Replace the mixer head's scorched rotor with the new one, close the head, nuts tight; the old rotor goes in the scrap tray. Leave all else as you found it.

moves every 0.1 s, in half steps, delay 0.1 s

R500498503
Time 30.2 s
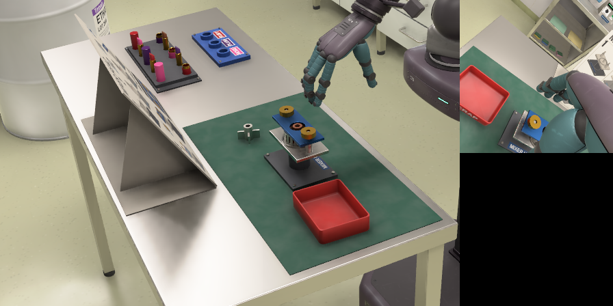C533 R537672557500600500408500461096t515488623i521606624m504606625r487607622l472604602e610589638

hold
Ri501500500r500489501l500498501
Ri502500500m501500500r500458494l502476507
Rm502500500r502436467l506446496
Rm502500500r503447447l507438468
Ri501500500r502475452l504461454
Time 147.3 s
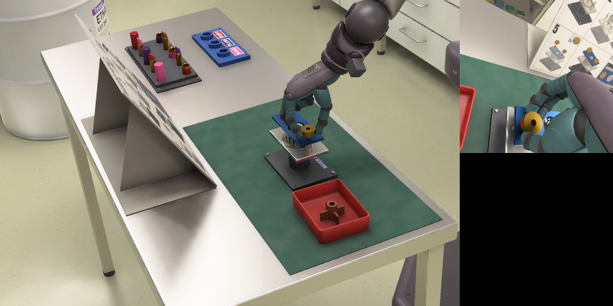C533 R521695564500600500400500506022t515527624i525564626m507564625r490543556l478542551e605585601

R501500503500596500500
R501500503500614500500
R501500503500612500500
R502500501500580500500t504517495m499494498
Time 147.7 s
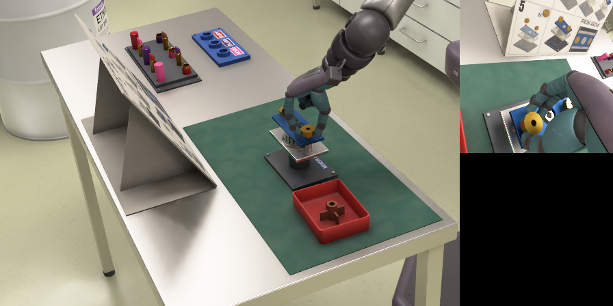C533 R520695564500600500410500543022t515527624i525563626m507564625r490543556l478542551e604589592

hold
R503500502500514500500
hold
R501500503
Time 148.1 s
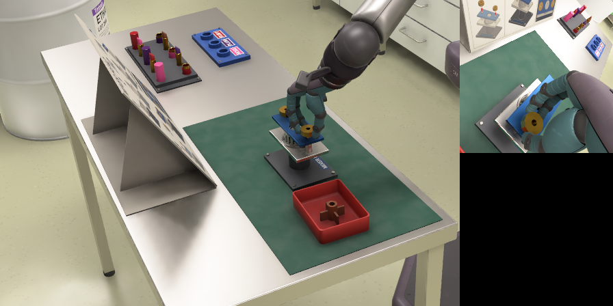C533 R521695564500600500437500577022t514527624i525563626m506564625r490543556l478542551e601593585

Rt503512497i498493498m500495498
R497500508t501504499i499498499m500498499
R489498512500496500500t500499500i500501500m500501500e490500510
R471498507500476500500t500497500i501503500m500504500
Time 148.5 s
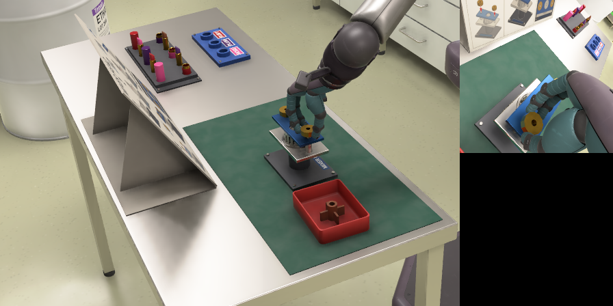C533 R520695564500600500437500577023t515526624i524564625m506564625r490543556l478542551e601593585

R453498502500454500500t500497499i501506500m500506500
R443500502500438500500t502498499i500508500m500507500r500500503l501498502
R446500509500432500500t502503499r500499504l500499503
R460498519499428502500t501506500i499503500r500498507l501498506
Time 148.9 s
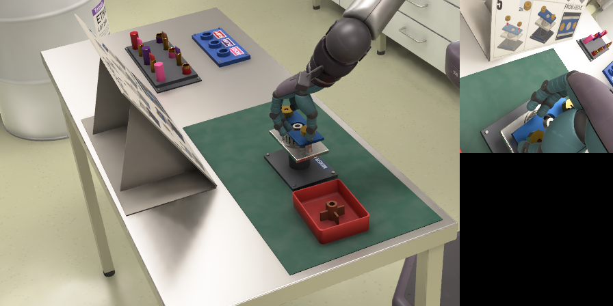C533 R513695564500600500419500558040t516515624i525570625m506570625r490542557l478541552e598592588

R479498527499428502500t499507500r500499504l500500504
R505498528499428502500t497507500r500500504l500500502
R525498527502432501500r500500502l500500502
R544500518500450500500t494500500
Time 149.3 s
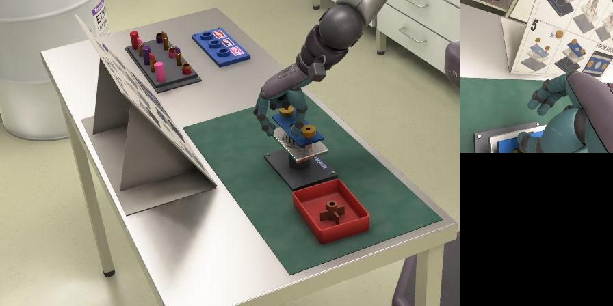C533 R509695567500600500402500520031t519526624i524572625m506572625r490541563l478540556e598589597

R554500506t495495500r500500502
R550502484t497492501l500500501
R535500466t499491501r500500502
R506500456t502493501r500499501l501500501
